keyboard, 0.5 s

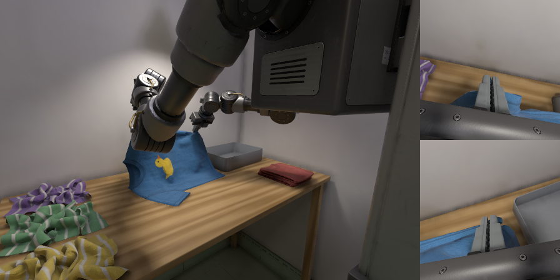R -73 173 1066, -39 71 59, 84 0 55, 3. L -302 97 911, -44 71 56, 78 0 62, 3. Base. Camera 391, 0 21 98, 100 -2 0

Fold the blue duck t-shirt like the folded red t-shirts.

R> r44 x1 L> r44 x2
